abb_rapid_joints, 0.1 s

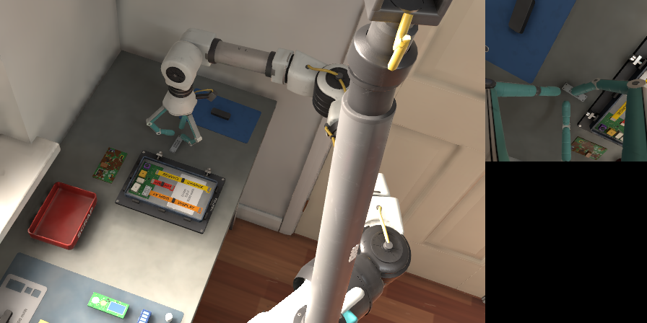R joints 107 37 -102 70 -83 83 90, 687 -192 787, 0 0 -100, -54 84 0, 22, tips 0 -18 167, 15 9 167, -15 9 168. Torso joints 208. Camera -29 344 2037, 37 -42 -83, -62 -77 11
MoveAbsJ [106.5,36.8,-102.2,70.3,-83.1,83.1,89.8], vmax, fine, tool0;
g_MoveTo 22.1;
Set_thumb [0.0,-17.6,167.4];
Set_index [15.2,8.6,167.2];
Set_middle [-14.9,8.8,167.6];
Set_torso [207.7];

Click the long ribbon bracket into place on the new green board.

MoveAbsJ [106.3,37.4,-102.3,71.5,-83.3,82.7,94.6], vmax, fine, tool0;
g_MoveTo 22.4;
Set_thumb [0.0,-18.0,167.3];
Set_index [15.3,8.7,167.1];
Set_middle [-15.3,9.3,167.4];
